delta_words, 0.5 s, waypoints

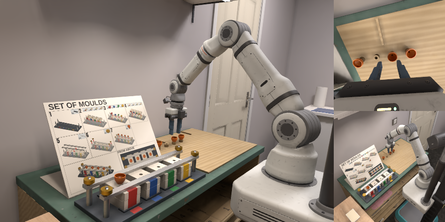R 60 327 1198, -1 100 -1, 72 1 69, 41. Base. Camera 1286, 1 18 98, 100 -6 0

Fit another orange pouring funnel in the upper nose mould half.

R down 13 away 15 tipaway 0 B500500500
